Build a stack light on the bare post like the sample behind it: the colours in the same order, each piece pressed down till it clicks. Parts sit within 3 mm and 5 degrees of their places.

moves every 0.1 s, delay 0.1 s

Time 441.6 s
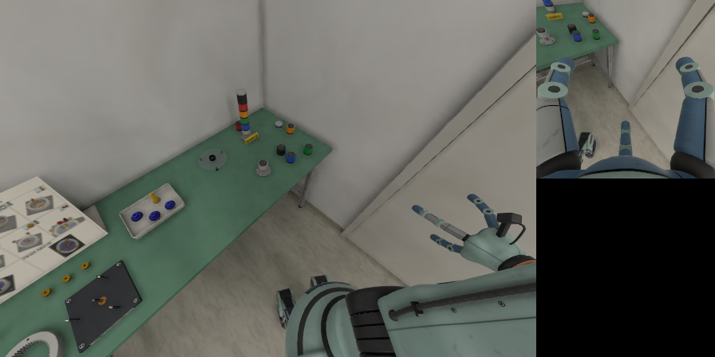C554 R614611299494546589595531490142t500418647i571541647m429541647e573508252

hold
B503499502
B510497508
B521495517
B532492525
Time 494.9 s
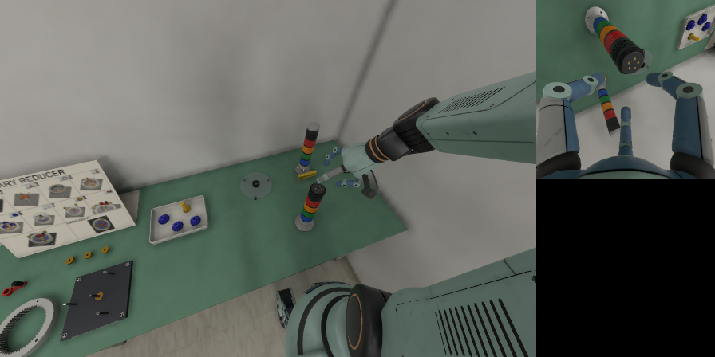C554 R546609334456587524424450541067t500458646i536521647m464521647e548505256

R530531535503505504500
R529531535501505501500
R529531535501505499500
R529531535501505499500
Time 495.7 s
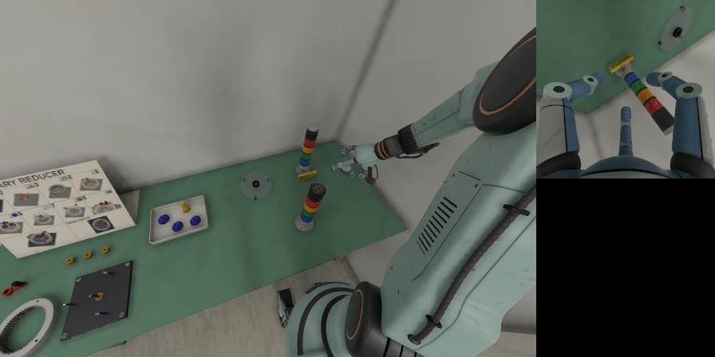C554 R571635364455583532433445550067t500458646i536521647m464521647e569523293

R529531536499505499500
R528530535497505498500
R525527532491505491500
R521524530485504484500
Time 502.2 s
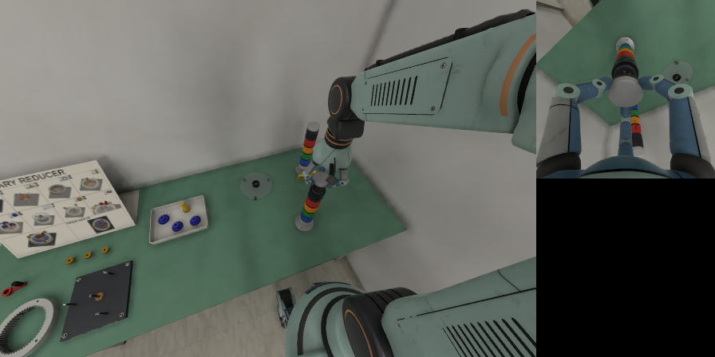C554 R536609325500600500428500569043t500471645i525514646m474515646e547504249

R500515498
R500512500
R500511499
R500510499
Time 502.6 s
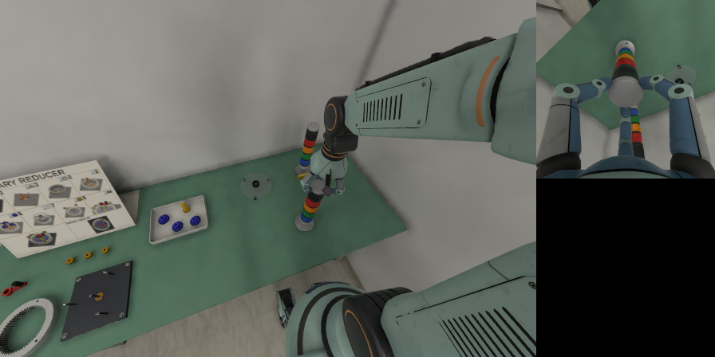C554 R536614324500600501428500569043t500471645i525514646m474515646e546504252

R500512499
R500512499
R500512499
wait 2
R500506500t500511496i484491494m516490494
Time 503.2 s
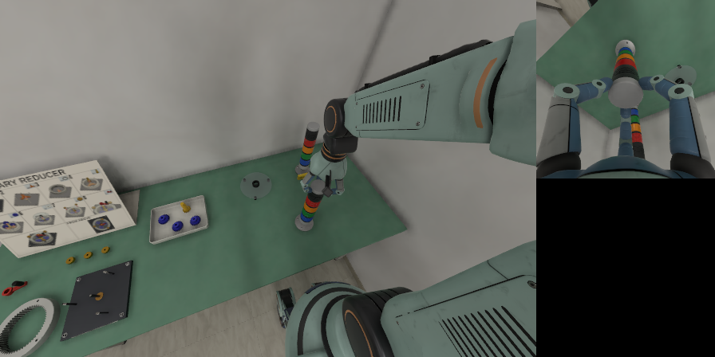C554 R536614324500600501428499569043t500471645i525515645m474515645e546504252

R500500500t500499500i499500500m501500500
R500500500t500498500i502501500m499501500
Rt500497500i503502500m497502500
Rt500491500i508505500m492505500
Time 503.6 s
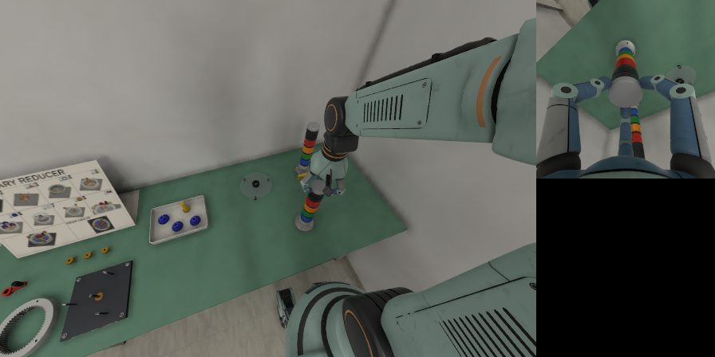C554 R536614324500600501428500569048t500468645i528516646m472517646e546504251

Rt500489501i509505500m491505500
Rt500493501i507504500m494503500
R500499500t500494501i506503500m495503500
R500494500t500495501i505503501m495503501
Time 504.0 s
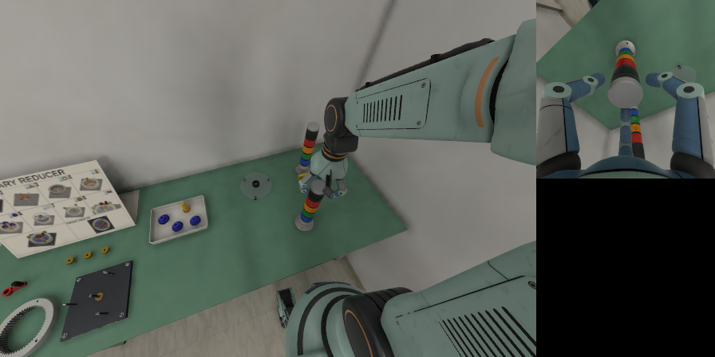C554 R536614324500600500428500569068t500458646i536521646m464521646e546504251

R500488500
R501479500501500501500
R503471500503500502500
R512471500506500506500
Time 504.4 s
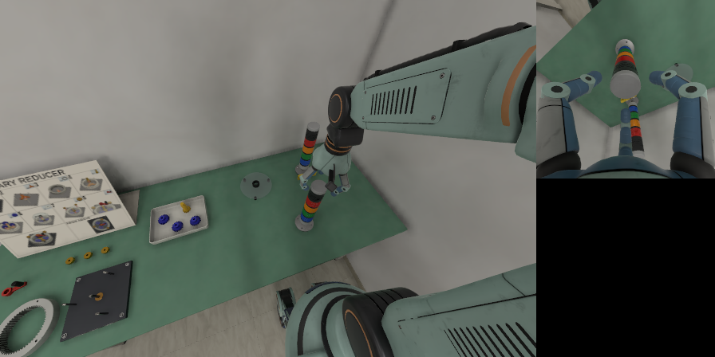C554 R536605324498600503428497569076t500454647i540523647m460523647e547504245

R523475502509500510500
R532481503511500512500
R536486504511500512500
R536491504511500510500
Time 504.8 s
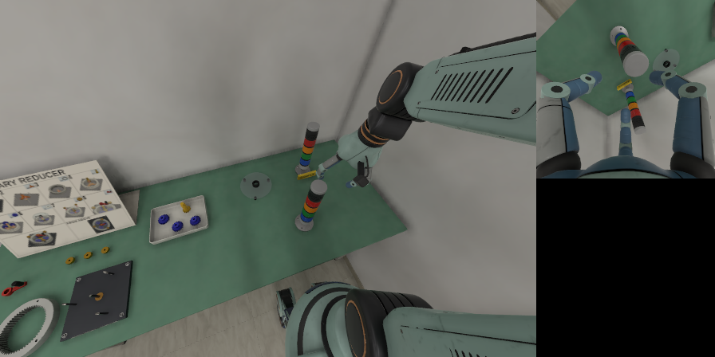C554 R548596326481597518431474567076t500454647i540523647m460523647e543504236

R533494504510500508500
R525496503507500506500
R516498502504500504500
R507500501
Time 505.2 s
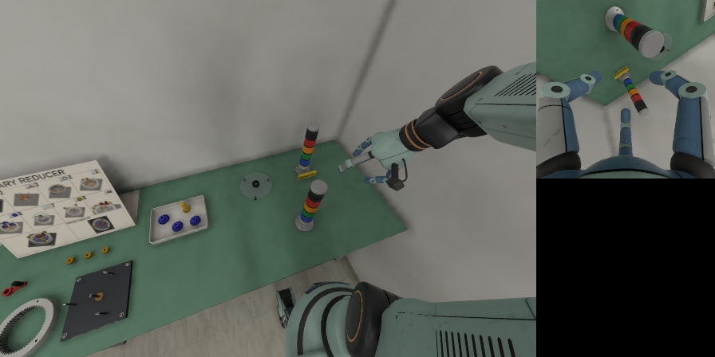C554 R559594327471591528434460563076t500454647i540523647m460523647e539504238

R502500500
R500500500500500500500
hold
hold
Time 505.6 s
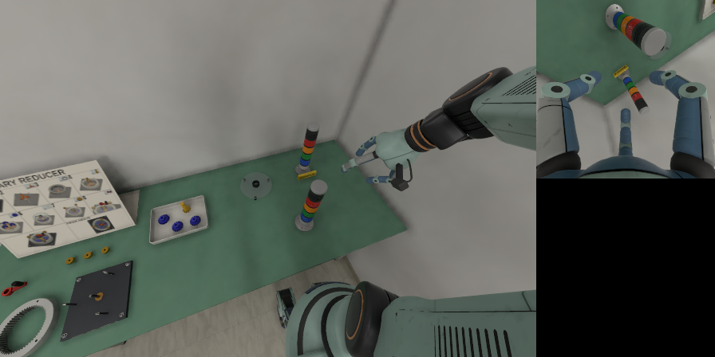C554 R559594327471591529434459563076t500454647i540523647m460523647e539504239

hold
hold
hold
hold
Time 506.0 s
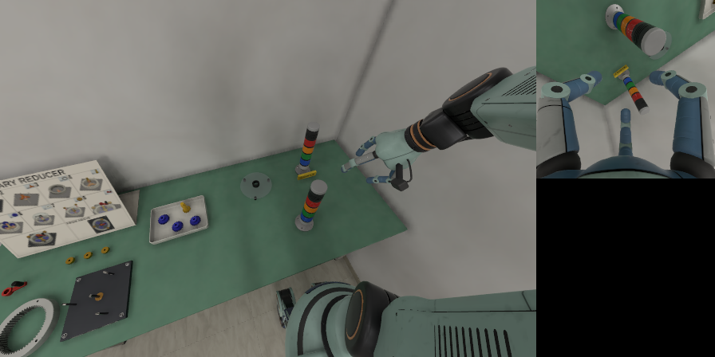C554 R559594327471591529434459563076t500454647i540523647m460523647e539504239

done
